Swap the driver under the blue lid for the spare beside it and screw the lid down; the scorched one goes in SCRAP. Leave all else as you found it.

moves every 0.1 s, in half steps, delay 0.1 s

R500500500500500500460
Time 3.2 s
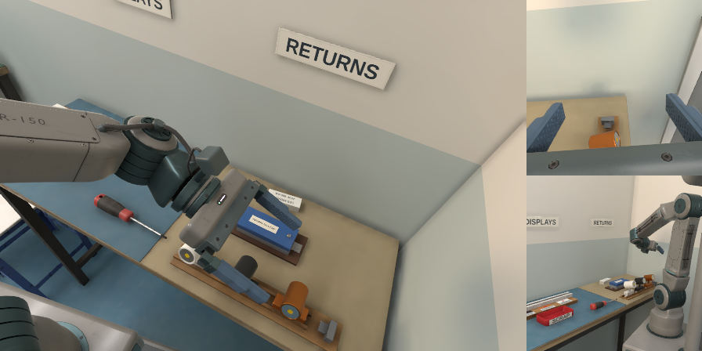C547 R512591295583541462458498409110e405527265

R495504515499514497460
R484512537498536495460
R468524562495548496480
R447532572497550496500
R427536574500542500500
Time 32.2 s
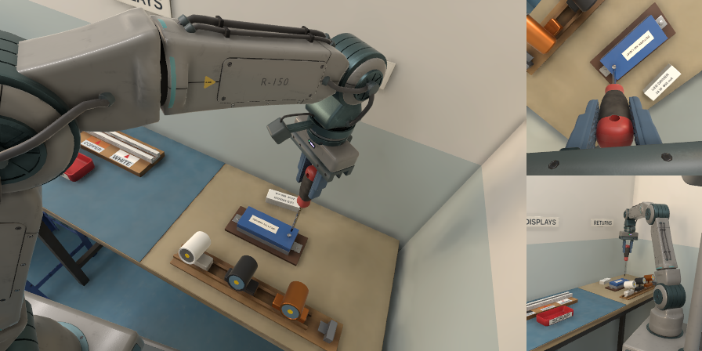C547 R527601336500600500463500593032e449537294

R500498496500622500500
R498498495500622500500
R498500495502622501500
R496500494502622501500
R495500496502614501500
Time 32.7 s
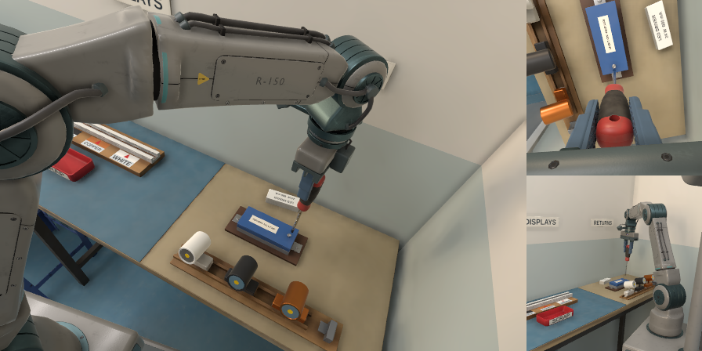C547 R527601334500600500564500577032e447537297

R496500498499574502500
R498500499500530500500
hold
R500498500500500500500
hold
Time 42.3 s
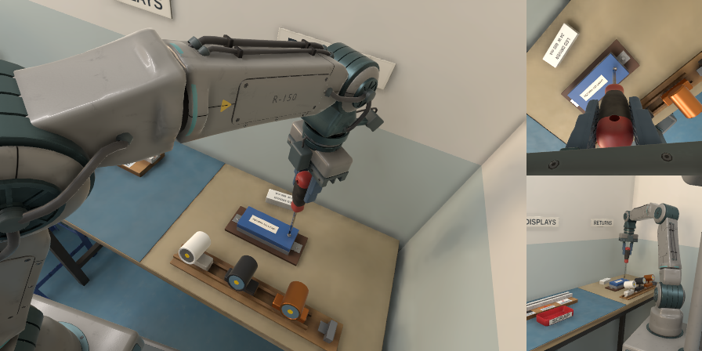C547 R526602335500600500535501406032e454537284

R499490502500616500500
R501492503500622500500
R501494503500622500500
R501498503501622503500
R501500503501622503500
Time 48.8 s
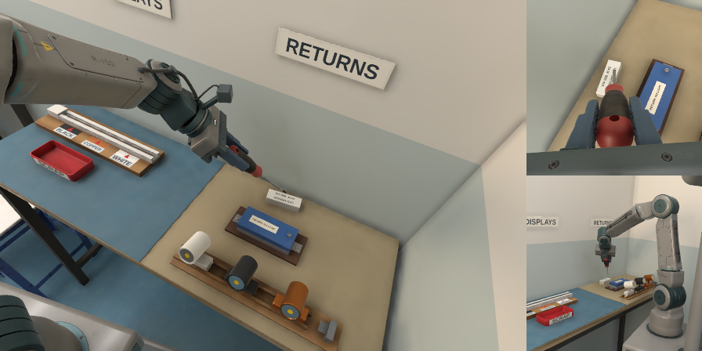C547 R494614364569571514520500402032e423528285

R452552530499454502500
R470558517500472500500
R478560500
R469560490
R459558483
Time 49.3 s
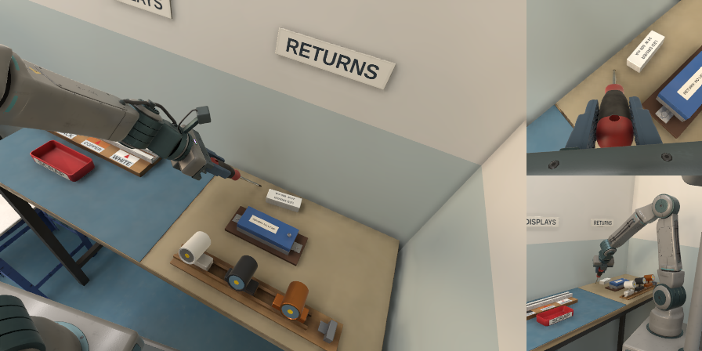C547 R484628366563571529542500409032e424529287

R454564480
R457566479
R464566483
R473558487498500504500
R482548491
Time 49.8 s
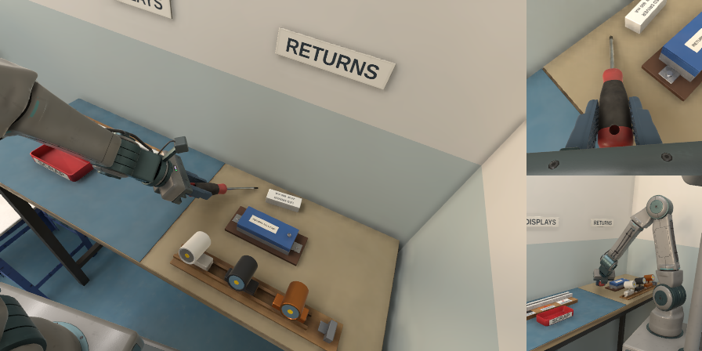C547 R475643362564571530542500409032e426530292

R487540494e528512529
R493536497e527512526
R496522498
R498508499
hold
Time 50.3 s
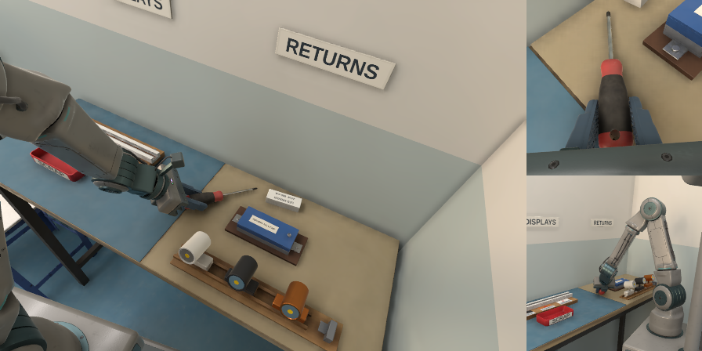C547 R473651361563572529542500409032e431533299

hold
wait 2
R502500501
R503500499
R503500499
hold
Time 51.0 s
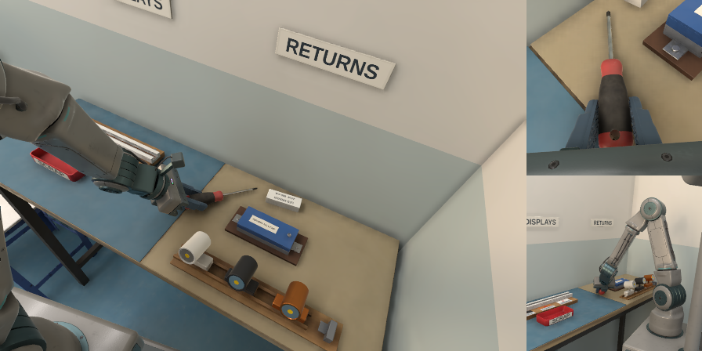C547 R473651361563572529542500409032e431533299

hold
R500500500501500498510
R500500500501500498506
hold
hold
hold
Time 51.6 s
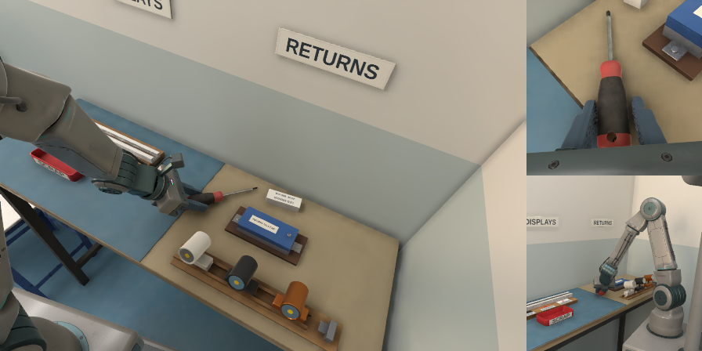C547 R473651361563572529542500409038e431533299

hold
hold
R505470503
R513442506500502500534
R533424514501508498500
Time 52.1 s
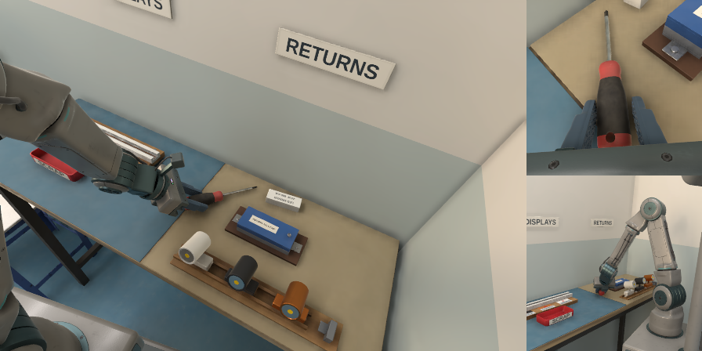C547 R474647361563572529542500409038e428531295

R556430518500514500500
R577442506500526500500
R586454484499536502500
R590468461498544504500
R590480448499548506500
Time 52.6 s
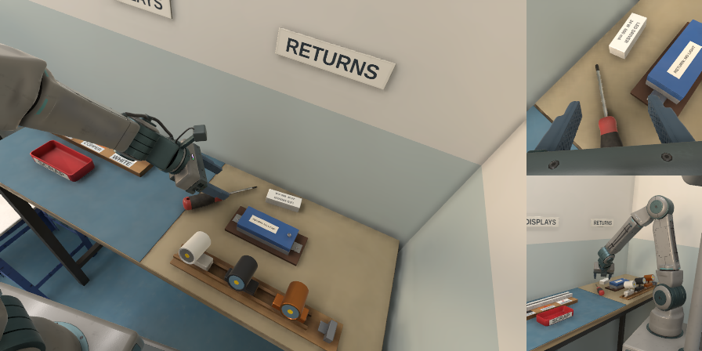C547 R490632362568572515522500402072e429530292

R585488439499552506500
R582492435499554506500
R580494434501552507500
R576496434502550505500
R566498441502544505500
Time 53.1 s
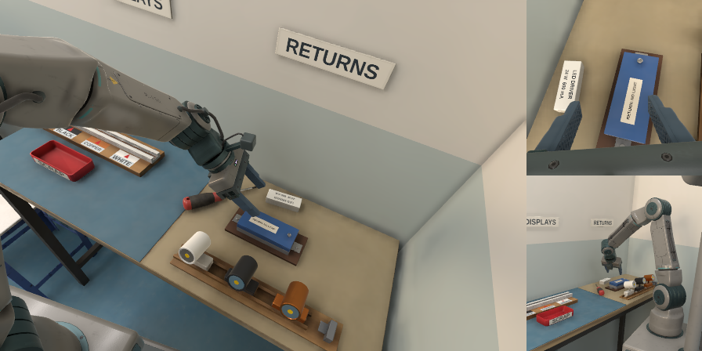C547 R510630348564576488481500402072e436532294

R551500454503536504500
R529498472501522503500
R510500489
hold
hold
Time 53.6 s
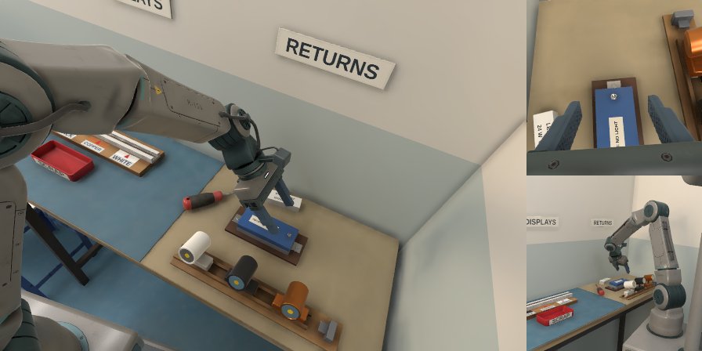C547 R521630338556578472456500410072e442535296

hold
R500498500
R503512499
R511538496e522510509
R513556495e532516516
R513558495
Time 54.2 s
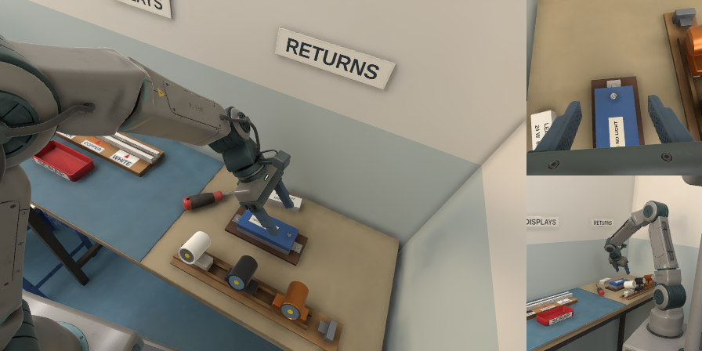C547 R522634338556578473457500410072e446536298

R508548497
R505540498
R503528499
R500514500
hold
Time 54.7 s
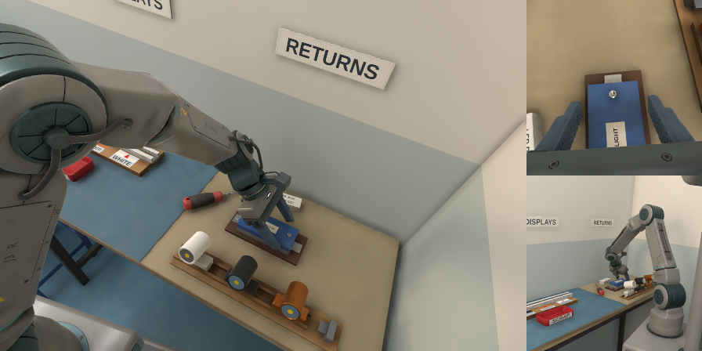C547 R523645337556578473456500410072e450539302

hold
R500500500500500500460
R500500500500500500460
R500500500500500500460
R500500500500500500490
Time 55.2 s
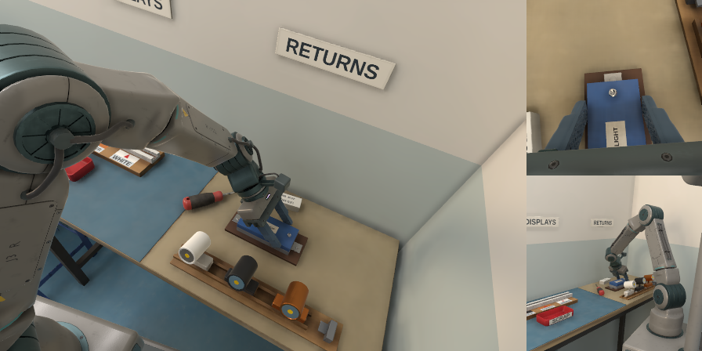C547 R523645337556578473457500410057e450539302

R500500500500500500490
R500498500500500500490
hold
hold
R500500500
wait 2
R500486500
R502472501
R509458495
R521456488500498500500
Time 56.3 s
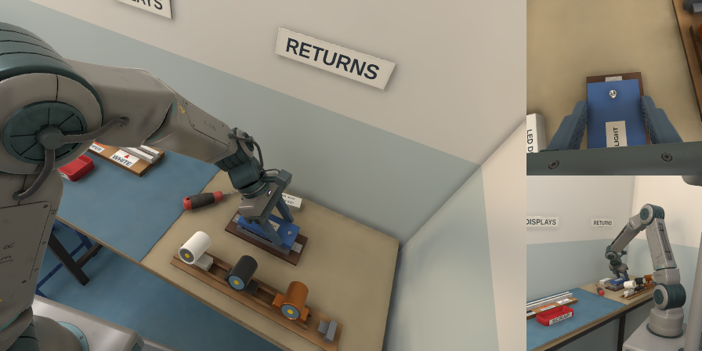C547 R524640337556578473457500410057e448538300

R546464473
R572478461501496498500
R590488452
R596490449500496500500
R593494449
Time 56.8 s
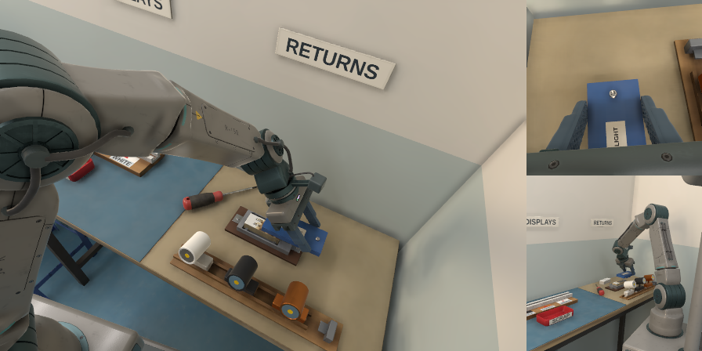C547 R539634329557578474459500409057e451538296

R590498452
R583506453501502498500
R576514457501504498500
R561530465e549530495
R545542475498504499500
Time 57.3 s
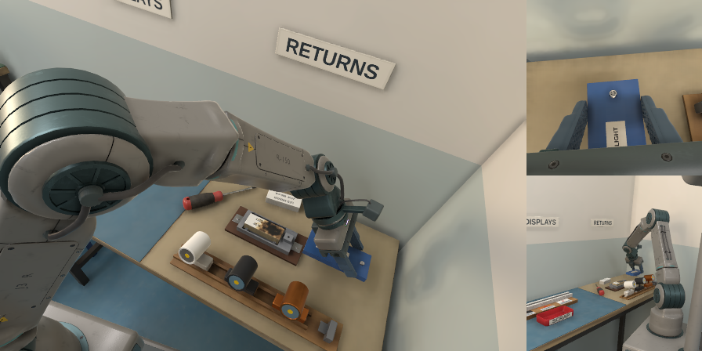C547 R562637316557578474458500409057e465545293

R525550485
R508552497
R500544500
R499532502
R500516500
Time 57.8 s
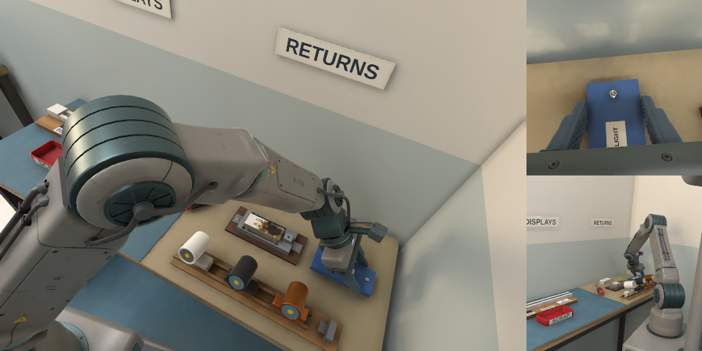C547 R565649315557578472457500410057e471550296

R498506499
hold
hold
R500500500500500500510
hold
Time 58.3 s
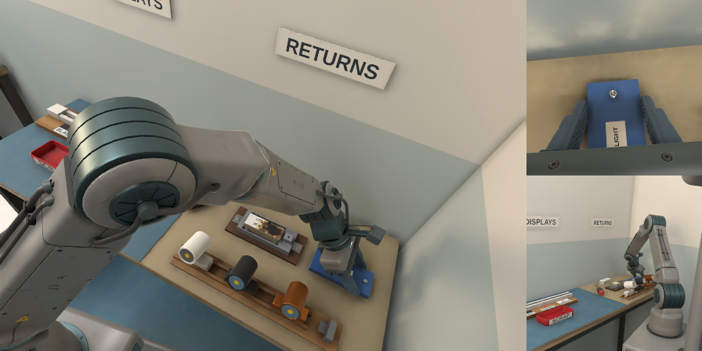C547 R565650315557578473456500410067e471550296

hold
R500500500
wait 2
R488468506499502497500
R472436513499508497480
R444422529498514495500
R424434539495520493500
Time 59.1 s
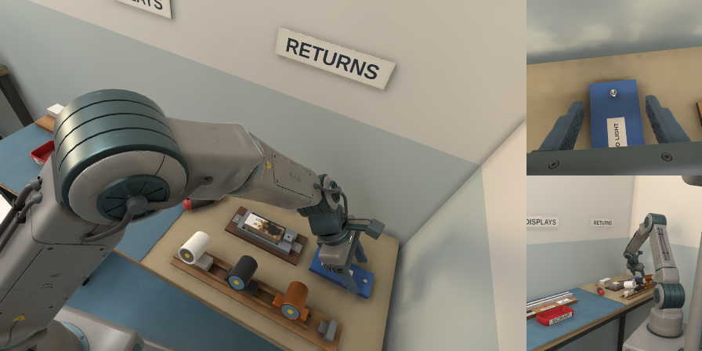C547 R563644316557577471455500411065e467547296

R409450550495516493500
R401462552496510494500
R399478553497502496500
R398490555497496496500
R397500557498488499500
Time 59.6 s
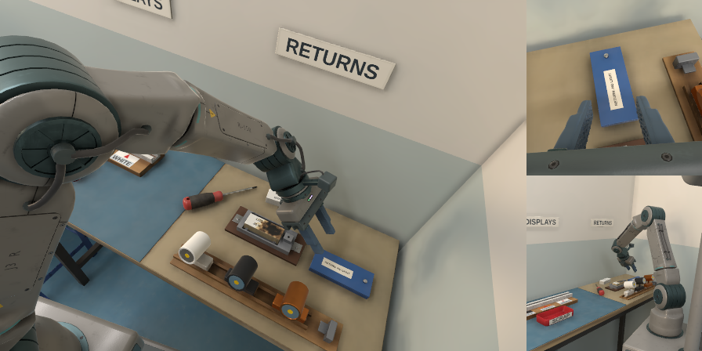C547 R540631327558572463446500416047e452540300

R398506555500486500500
R409510550501486503500e469486496
R427510540501488503500
R458506522499492502500
R485502508500496500500
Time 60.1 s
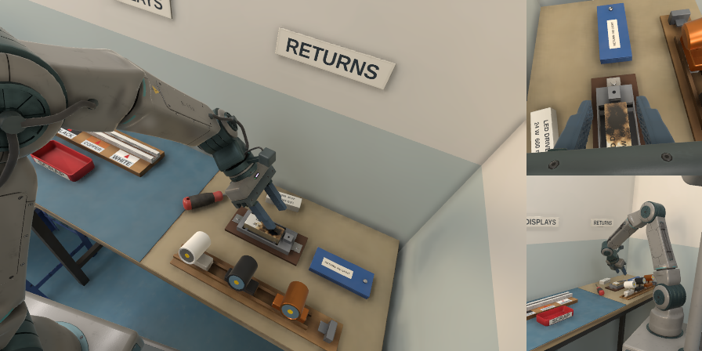C547 R517632340562572469455500411047e442536300

hold
hold
R506522496
R513542495
R516550494
